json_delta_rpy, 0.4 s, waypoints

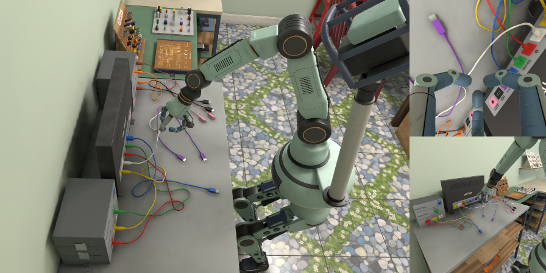R 502 -41 115, 44 11 -89, 90 -8 43, 22, tips 0 -19 132, 16 9 132, -17 10 132. Base. Camera 481 931 1123, -9 -68 -73, -100 4 9

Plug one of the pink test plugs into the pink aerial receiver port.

{"arm": {"position": {"x": -40.7, "y": -70.7, "z": -10.4}, "rotation": {"roll": -3.5, "pitch": 10.4, "yaw": 21.7}, "thumb": {"thumb_x": 0.0, "thumb_y": -0.2, "thumb_z": 0.0}, "index": {"index_x": 0.1, "index_y": 0.0, "index_z": -0.1}, "middle": {"middle_x": -0.1, "middle_y": 0.3, "middle_z": 0.6}}}
